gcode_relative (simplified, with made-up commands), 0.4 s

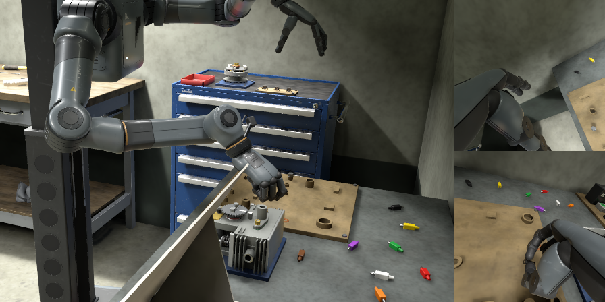R 544 -303 32, 16 26 -95, 76 -65 -5, 0, tips 17 35 107, 25 55 109, 6 44 66, -13 42 59. L 606 -12 362, 0 0 -100, -100 0 0, 96, tips 17 13 122, 29 -106 123, 6 -107 125, -18 -107 121. Base. Camera 523 -1417 522, -7 95 -32, 99 9 4

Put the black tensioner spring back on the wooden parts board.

T1 G91 G1 X0.3 Y3.0 Z-14.3 A2.0 B-0.5 C1.1 S0.0
T1 M100 (thumb) -0.2 -0.4 0.4
T1 M100 (index) 0.0 -1.0 -0.6
T1 M100 (middle) 0.0 0.1 -1.0
T1 M100 (ring) -0.1 0.5 -1.1
